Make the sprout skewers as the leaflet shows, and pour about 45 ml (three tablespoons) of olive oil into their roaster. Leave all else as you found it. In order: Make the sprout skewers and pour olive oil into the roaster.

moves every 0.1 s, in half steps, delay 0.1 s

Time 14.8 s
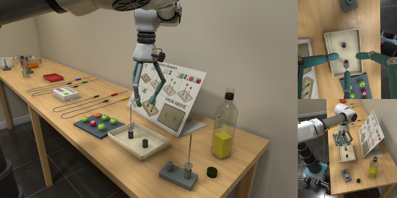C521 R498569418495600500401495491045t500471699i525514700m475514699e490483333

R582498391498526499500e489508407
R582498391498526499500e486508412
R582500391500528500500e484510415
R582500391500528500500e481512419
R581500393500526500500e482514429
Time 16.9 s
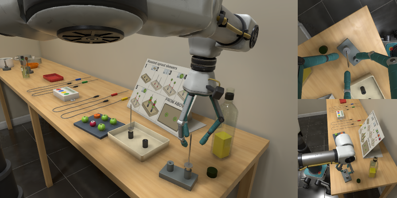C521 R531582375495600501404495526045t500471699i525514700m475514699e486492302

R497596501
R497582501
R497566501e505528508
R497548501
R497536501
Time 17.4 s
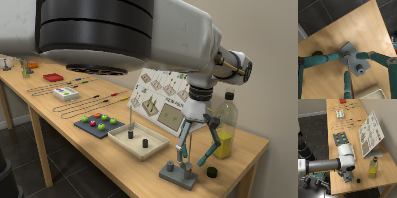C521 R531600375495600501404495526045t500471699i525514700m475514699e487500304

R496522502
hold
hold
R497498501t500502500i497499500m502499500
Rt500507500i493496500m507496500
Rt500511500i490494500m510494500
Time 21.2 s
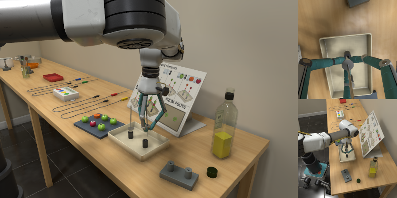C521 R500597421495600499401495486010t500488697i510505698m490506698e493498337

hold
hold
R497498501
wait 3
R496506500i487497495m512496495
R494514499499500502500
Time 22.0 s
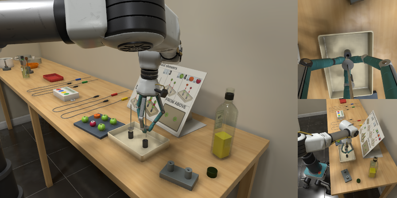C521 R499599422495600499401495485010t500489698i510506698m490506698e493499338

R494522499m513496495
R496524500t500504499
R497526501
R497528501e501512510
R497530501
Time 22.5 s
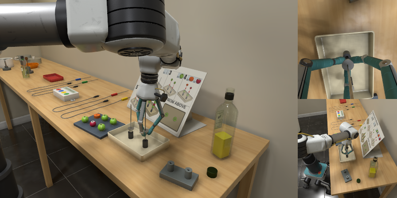C521 R498603421494600499401494485010t500489698i509506698m490506698e493501338

R497528501t500503499i491497497m510497497
R497522501t500501500i497499499m503499499
Rt500499500i501500500m499500500
Rt500499500i501501500m499501500
Rt500498500i501501500m499501500
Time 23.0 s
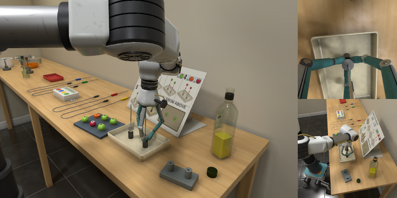C521 R498608421494600499401494485012t500488698i510507698m489507698e493503340

Rt500497500i502501500m498501500
Rt500494500i506503500m495503500
Rt500489501i510506501m491505501
Rt500490501i509505501m492505501
Rm494503501
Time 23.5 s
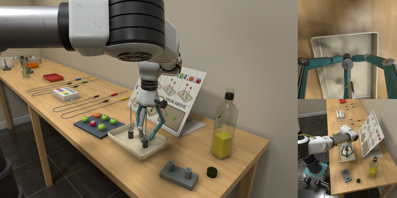C521 R498608421494600499401494485027t500480698i517510699m483510699e493503340

Ri503501500
Rt500499500
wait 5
R496498500
hold
hold
hold
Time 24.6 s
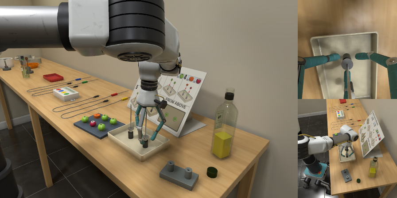C521 R498608421494600499401494485041t500473699i523513699m477513700e493503339

hold
R496482502t500498500i502501500m498501500
R496462502
R496430502i501501500
R497404501
R497380501
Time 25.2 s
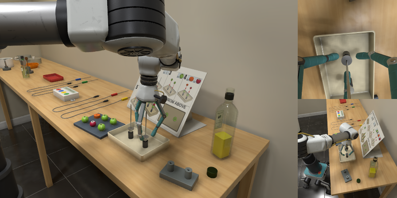C521 R498602421494600499401494485045t500472699i525514699m475514700e493501339

R495368504498498499500
R481368516500494496500
R461380533503486490500
R434416556509476482500
R411458574513466475500e486452546
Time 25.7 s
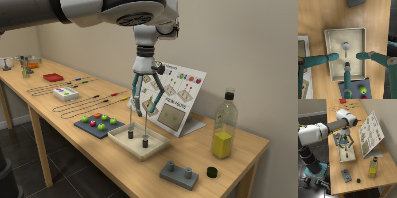C521 R495578424497600500402497481045t500471699i525515699m475514700e492489337

R399502586516460470500
R395534588517458468500
R398554588517458468500
R400564584517458468500
R401568583517458468500
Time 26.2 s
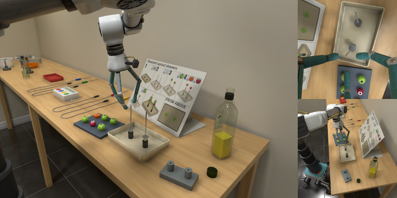C521 R478580441516598512412520457045t500471699i525515699m475514700e489482349

R405570580517458468500
R413564571517462473500
R425556562515468476500
R440542548511474481500e476514570
R458530535508482486500
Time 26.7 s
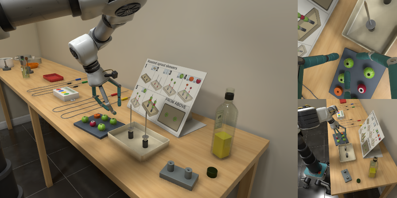C521 R462593457530591528432541439045t500471699i525515699m475514700e485485370

R473516521505488491500
hold
R493502503501498498500
hold
hold
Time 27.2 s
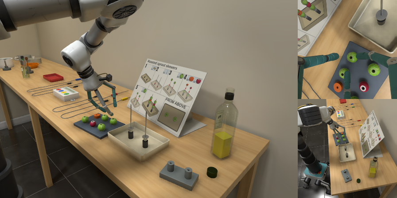C521 R458596461532589533438546436045t500471699i525515699m475514700e482486377

hold
R500512504
R501528505
R504546509
R505558510
R505558510e500540516
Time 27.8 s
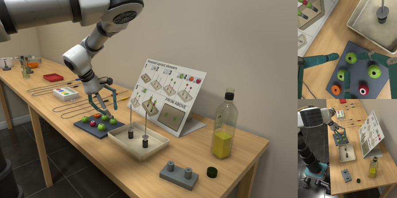C521 R459601461532589533438546436045t500471699i525515699m475514700e482489378

R505552508e499534513
R503542507
R501536505
R501522505
hold
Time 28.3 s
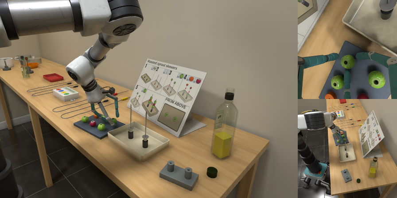C521 R460610463532589533438546436045t500471699i525515699m475514700e482496381

hold
Rt500502501i498499500m503499500
Rt500507500i493496500m508496500
Rt500507500i495497500m505497500
Rt500505499i494496499m506496499
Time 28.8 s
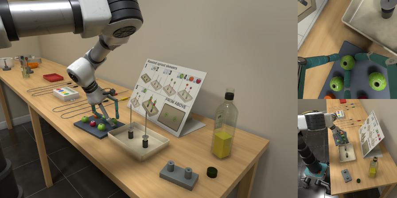C521 R460611463532589533438546436034t500476699i521512699m480511700e482497381

Rt500501500i499499500m502499500
Rt500504500m504498500
Ri495498499m505498499
Rt500505498i492496497m507496497
Rt500504498i492495497
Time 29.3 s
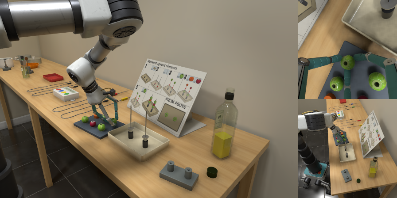C521 R460611463532589533438546436028t500480700i519511699m483510700e482497381

hold
Rt500502500i495497499m505498499
hold
hold
R497482501t500503499
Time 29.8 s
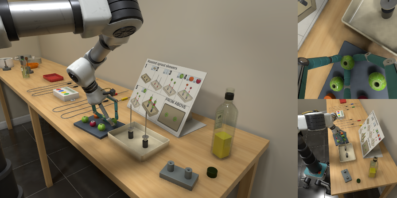C521 R460611463532589533438546436027t500480699i518510699m484509699e482497381

R498464496
R502442478
R506428452e516444447
R513422424e522434422
R519424399e523428400
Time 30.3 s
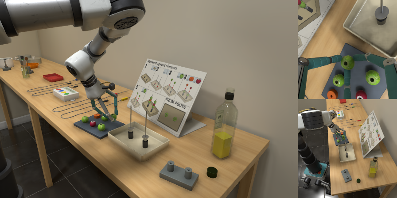C521 R461603459532589533438546437026t500480699i518510699m484509699e483492377

R528426388e522432382
R536426386e517432368
R552424396e511438359
R564422403e502442349
R580422418e496452348
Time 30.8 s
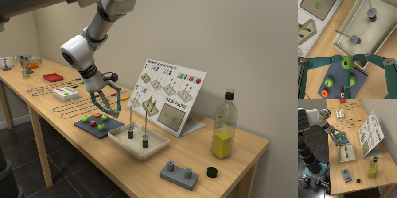C521 R468588437532589533438546437026t500480699i518510699m484509699e487478354

R590426428497502501500e490462354
R592432441e485474370
R586440451e484484387
R568452464e486492412
R548464475e489496437
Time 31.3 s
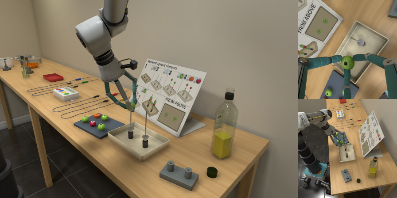C521 R486575424532589532437545437026t500480699i518510699m484509699e486470327

R527478486
R512488496
hold
hold
hold
R513500501
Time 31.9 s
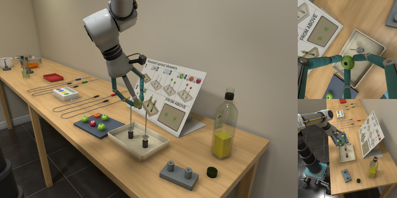C521 R491571421532589532437545437026t500480699i518510699m484509699e484469319

R529504501
R541508502
R541514502
R528520500
R513526501501500498500
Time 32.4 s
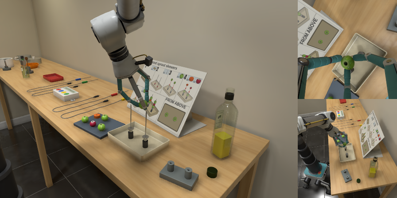C521 R497573421532589532437545437026t500480699i518510699m484509699e485472318

R503534502e508516502
R499542502e508518510
R496556502
R495572501
R495584501
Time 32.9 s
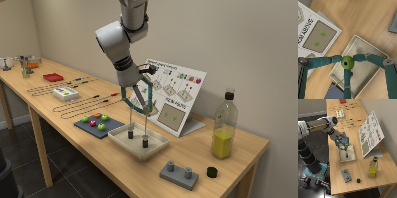C521 R499580421532589532438546437026t500480699i518510699m484509699e487475320

R495588501e518550525
R495580501
R495568501
R495552501
R495540501t500502500i497498499m503499499
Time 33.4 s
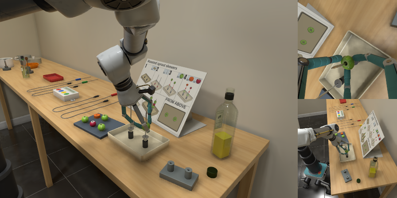C521 R498596421532589532437546437026t500481699i518510699m484509699e490484325

R497524501t500501500i499499500m501500500
Rt500499500i501500500m499500500
R497502501i501501500m499501500
Rt500498500i502501500m498501500
Rt500497500i502501500m498501500
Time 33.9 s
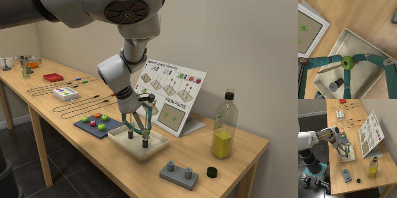C521 R498602421532589532438546437029t500479699i519511699m482510699e491488326

Rt500494500i505503500m495503500
Ri504502500m495503500
hold
Rt500499500
Rm499501500
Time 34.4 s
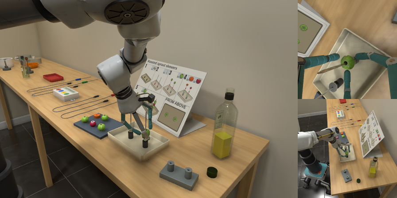C521 R498602421533589532438546437042t500473699i524514699m476513699e491488326

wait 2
R497480501t500498500i501501500m499501500
R497460501e493474484
R499428502e486454480
R495402504e482442472
R485382510e477434472
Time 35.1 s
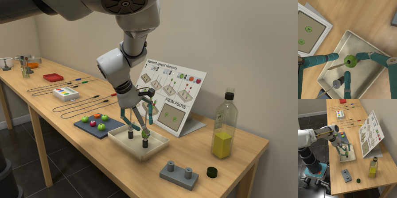C521 R498595421533589532438546437045t500471699i525514699m475515699e490484325

R467378515e476432481
R435404531e482440515
R405438548499498502500e489454552
R384480561e497472590
R375508564e501488610
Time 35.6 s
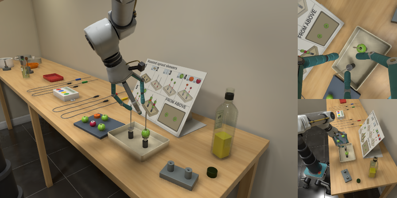C521 R488577426532589533438546437045t500471699i525514699m475515699e486472326

R372530565500498500500e501504625
R374546562500496500500e497518632
R379558560e494532637
R383568558e490544636
R393566552500498500500e486550627
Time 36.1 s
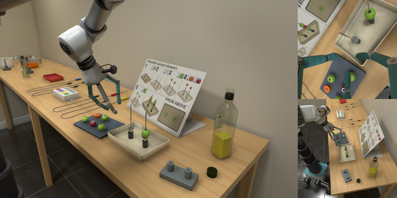C521 R464584439532589533439545435045t500471699i525514699m475515699e486472351

R405562548e484552612
R424550536500498500500e482542587
R444536527
R467520515
R481510507
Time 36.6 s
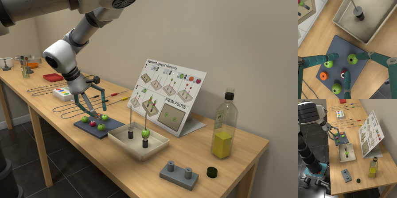C521 R448595447531589533439545435045t500471699i525514699m475515699e482481373

R493502503
hold
hold
R501512503
R501528505
R503548507
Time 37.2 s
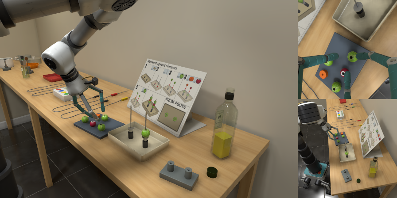C521 R447596447531589533439545435045t500471699i525514699m475515699e482482376

R504560509
R504560509
R504552509e501536514
R503542507
R501534505
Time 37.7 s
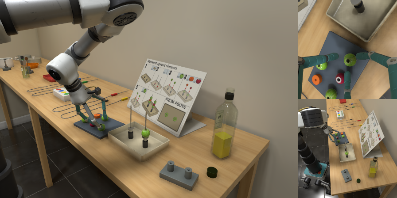C521 R449607449531589533439545435045t500471699i525514699m475515699e482491379

R500524504
hold
hold
Rt500502500i498499500m502499500
Rt500507500i493496500m507496500
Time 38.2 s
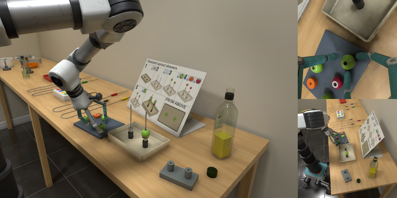C521 R449611449531589533439545435045t500471699i525514699m475515699e482494380

Rt500511500i491494500m510494500
Rt500501500i498498499m502498499
Rt500505499i493496498m507496498
Rt500506498i491496497m508495497
Ri492496498
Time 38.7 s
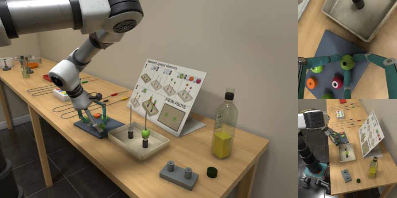C521 R449611449531589533439545435030t500478699i518510699m482510699e482494380

Rm508496498
Rt500504499i493496498
hold
hold
R497480501
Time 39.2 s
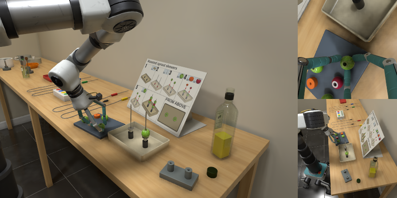C521 R449611449531589533439545435027t500480698i517509699m483510699e482494380

R501460498
R516432493500498500500e510446460
R533414485e516426435
R558398474500496500500e517414407
R574392467500496500500e516410386
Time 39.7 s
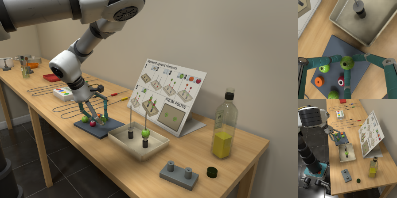C521 R452601448531589533440545434026t500480698i517509699m484510699e483487375

R583388464500496500500e513414370
R586388463500496500500e508426367
R580396464500496500500e503438371
R573406469500496500500e499454385
R557426476e497468409
